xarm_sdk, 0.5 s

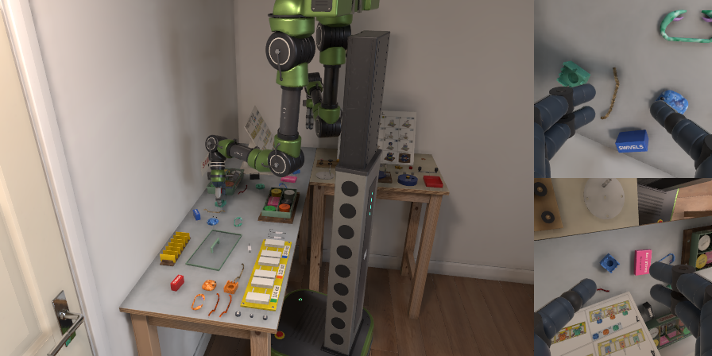R 254 -473 251, -9 33 -94, -24 91 35, 48, tips 0 -33 145, 12 32 146, -12 32 147. L 424 152 96, 11 -22 -97, -43 87 -25, 50, tips 0 34 146, 12 -33 146, -12 -33 147. Base. Camera -421 1431 893, 40 -81 -42, -90 -43 -1
right.set_servo_cartesian([253.9, -472.8, 251.0, 159.8, 0.1, -165.1])
right.set_gripper_position(325)
right.move_thumb(0.0, -33.1, 145.3)
right.move_index(11.5, 31.9, 146.3)
right.move_middle(-11.5, 32.4, 146.7)
left.set_servo_cartesian([423.7, 152.3, 95.6, -165.7, 0.2, -153.7])
left.set_gripper_position(335)
left.move_thumb(0.0, 34.0, 145.8)
left.move_index(11.5, -32.9, 146.4)
left.move_middle(-11.5, -32.9, 146.7)
base.move(0.0, 0.0, 0.0)

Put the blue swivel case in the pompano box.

right.set_servo_cartesian([253.6, -473.2, 250.8, 159.8, 0.1, -165.1])
right.set_gripper_position(326)
right.move_thumb(0.0, -33.4, 145.3)
right.move_index(11.5, 32.2, 146.3)
right.move_middle(-11.5, 32.4, 146.6)
left.set_servo_cartesian([479.2, 184.8, 90.5, -180.4, -0.2, -193.2])
left.set_gripper_position(337)
left.move_thumb(0.0, 34.2, 145.9)
left.move_index(11.5, -32.8, 146.4)
left.move_middle(-11.5, -32.6, 146.7)
base.move(0.1, -0.1, 0.0)
